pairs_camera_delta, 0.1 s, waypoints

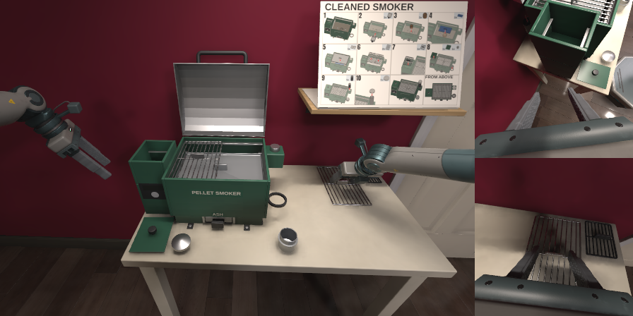R 432 93 898, 2 35 94, 100 2 -3, 72. L -429 32 709, 37 64 68, 47 50 -73, 70. Base. Head -18 34. Camera 606, 0 -83 -56

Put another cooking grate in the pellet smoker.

R: position x=+0 y=+0 z=+0 rotation rx=-0.1 ry=+0.1 rz=-0.4 grip=-40 | L: position x=-1 y=+0 z=+0 rotation rx=+0.0 ry=+0.0 rz=+0.2 | base forward=-1 left=-1 turn_left=+0.0 | head pan=+0.2 tilt=+0.0
